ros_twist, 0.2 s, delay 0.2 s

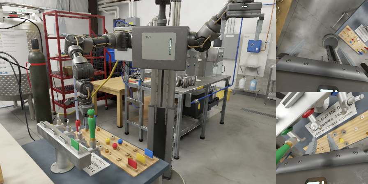R 554 -275 219, 0 0 -100, -72 -70 0, 36. L 493 397 671, 0 0 -100, 0 -100 0, 110. Base. Camera 1350 267 655, -92 -30 -26, -31 95 1

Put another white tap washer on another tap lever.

right_twist: {linear: {x: -0.225, y: -0.085, z: -0.125}, angular: {x: -0.01, y: -0.02, z: 0.10}}
right_gripper: {position: 0.036}
left_twist: {linear: {x: 0.000, y: 0.000, z: 0.000}, angular: {x: 0.00, y: 0.00, z: 0.00}}
left_gripper: {position: 0.110}
cmd_vel: {linear: {x: 0.000, y: 0.000}, angular: {z: 0.00}}
